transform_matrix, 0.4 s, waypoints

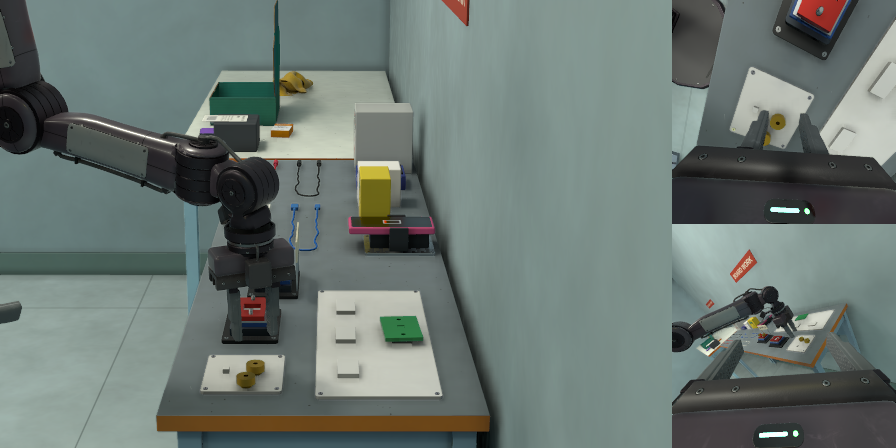R 306 -184 249, 51 86 -7, 76 -49 -44, 110. L 478 192 57, 1 4 -100, 82 57 3, 40. Base. Camera 963 -1161 651, -25 92 -29, 96 26 0
right matrix: 0.408 0.756 0.512 0.306 -0.171 -0.487 0.856 -0.184 0.897 -0.437 -0.070 0.249; gripper: 0.110
left matrix: -0.574 0.819 0.014 0.478 0.818 0.574 0.037 0.192 0.023 0.032 -0.999 0.057; gripper: 0.040
base: 0.000 0.000 0.000

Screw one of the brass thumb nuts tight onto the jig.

right matrix: 0.408 0.756 0.511 0.306 -0.171 -0.487 0.857 -0.184 0.897 -0.437 -0.070 0.249
left matrix: -0.740 0.672 0.001 0.487 0.672 0.740 -0.005 0.168 -0.004 -0.003 -1.000 0.048; gripper: 0.037
